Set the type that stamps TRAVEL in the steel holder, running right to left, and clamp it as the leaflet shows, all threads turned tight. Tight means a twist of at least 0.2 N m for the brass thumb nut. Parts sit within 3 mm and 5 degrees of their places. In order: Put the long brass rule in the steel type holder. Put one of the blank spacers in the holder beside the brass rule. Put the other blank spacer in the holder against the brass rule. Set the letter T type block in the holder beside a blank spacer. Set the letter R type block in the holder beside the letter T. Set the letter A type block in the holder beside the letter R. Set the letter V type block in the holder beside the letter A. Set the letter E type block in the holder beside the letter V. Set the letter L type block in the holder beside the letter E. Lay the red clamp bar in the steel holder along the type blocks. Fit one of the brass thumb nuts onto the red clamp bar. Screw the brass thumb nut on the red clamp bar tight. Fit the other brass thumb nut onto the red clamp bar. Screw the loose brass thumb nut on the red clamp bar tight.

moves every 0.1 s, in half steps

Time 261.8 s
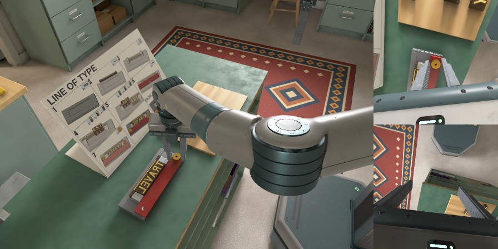C548 R595634471500600500463500407128e639555542 L488684376500600500600500497033e537590311

L502496500500456502467
L504498500
hold
hold
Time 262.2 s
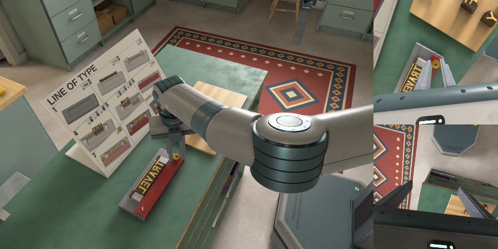C548 R595634471500600500463500407128e639555542 L488683376500600500599500517023e537589311

L504498498500502500500
L504498498500526500500
L504500498500560500500
L504500498500598500500
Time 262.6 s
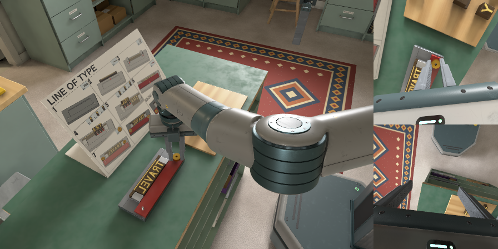C548 R595634471500600500463500407128e639555542 L488683376500600500600500497023e537590311

L502500498500624500500e500512500
L502500500500638500500
L502500500500644500500
L502500500500644500500e498508506
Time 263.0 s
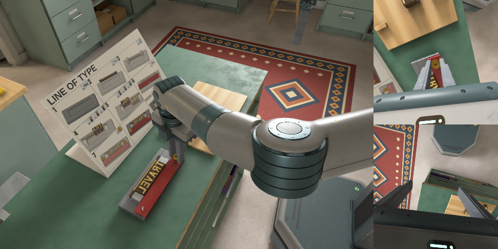C548 R595634471500600500463500407128e639555542 L488683376500600500568500427023e537591310

L502500500500644500500
L502500500500644500500
L502500500500646500500e498510504
L502500500500646500500
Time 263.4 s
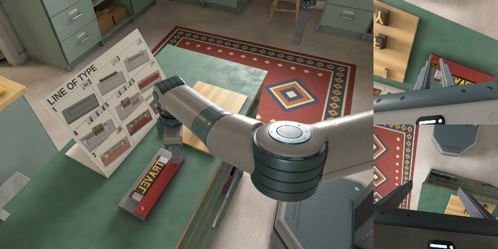C548 R595634471500600500463500407128e639556542 L488683375500600500490500400023e537593310

L502500500500646500500
L502500500500644500500e500508502
L502500500500644500500
L502500502500644500500
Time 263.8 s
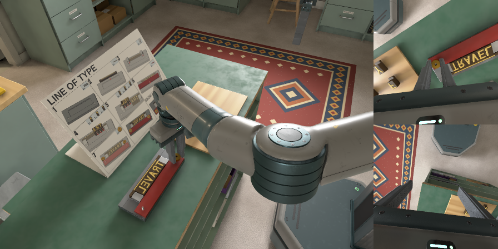C548 R595634471500600500463500407128e639555542 L488683375500600500419500441023e537594309

L502500502500646500500e498508506
L502500502500646500500
L502500502500646500500
L502500502500644500500e498508506
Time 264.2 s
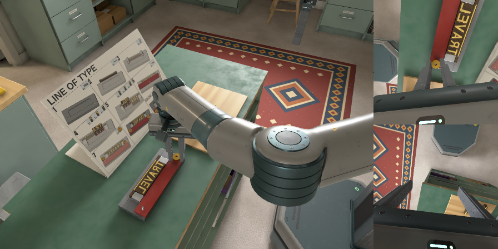C548 R595634471500600500463500407128e639555542 L488683375500600500402500522023e537595309

L504500502500644500500
L504500502500644500500e498504506
L504500502500646500500
L504500502500646500500e498506506
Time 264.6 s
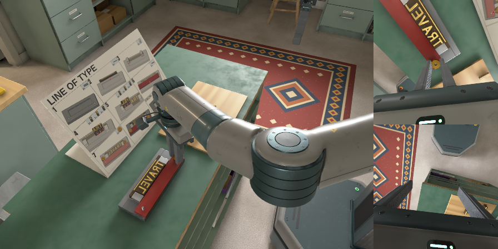C548 R595634471500600500463500407128e639555542 L487684375500600500443500582023e537595309

L504500502500646500500
L504500502500644500500e498508506
L504500502500634500500
L504500500500620500500e498506504
